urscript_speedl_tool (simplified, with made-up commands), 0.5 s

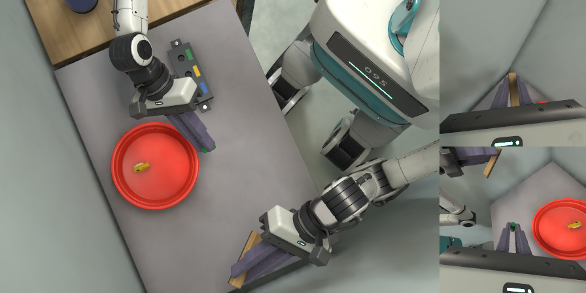R -34 1133 99, 48 66 -57, -81 58 -1, 13. L 43 1059 -151, -63 56 -54, -78 -48 41, 21. Base. Camera 1268, 0 100 8, 100 0 0

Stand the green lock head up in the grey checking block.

right: speedl(in_tool([-0.207, 0.078, -0.142, -0.33, 0.26, -0.63]), a=5)
right: rq_move(255)
left: speedl(in_tool([0.000, 0.000, 0.000, 0.00, 0.00, 0.00]), a=5)
left: rq_move(255)
set_base([0.000, 0.000, 0.000])
